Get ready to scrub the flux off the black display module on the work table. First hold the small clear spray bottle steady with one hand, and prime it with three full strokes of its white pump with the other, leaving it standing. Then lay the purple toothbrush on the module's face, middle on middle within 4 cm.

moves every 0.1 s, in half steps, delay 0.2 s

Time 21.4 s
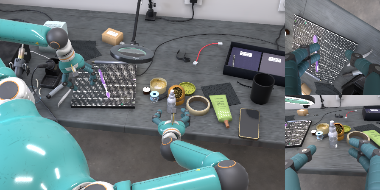C544 R519781515505531595600500495065t500458646i512540647m488541647e547723403 L439775546526596509408528472050t500534645i512467646m488467647e349713544

hold
hold
hold
hold
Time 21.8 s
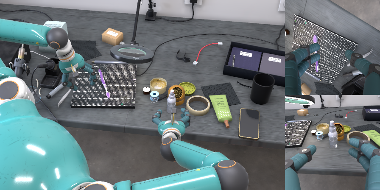C544 R519781515505531595600500495065t500458646i512540647m488541647e547723403 L439775546526596509408528472050t500534645i512467646m488467647e349713544

done
